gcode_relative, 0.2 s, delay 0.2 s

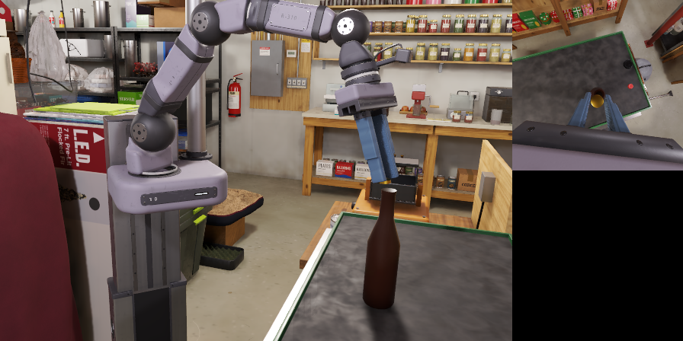R 531 316 255, 33 12 -94, 33 -94 0, 33. Camera 1147 -241 458, -87 42 -25, 43 90 2

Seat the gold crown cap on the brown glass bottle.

G91 G1 X4.7 Y0.2 Z-3.7 A0.0 B0.0 C0.0 S23.1
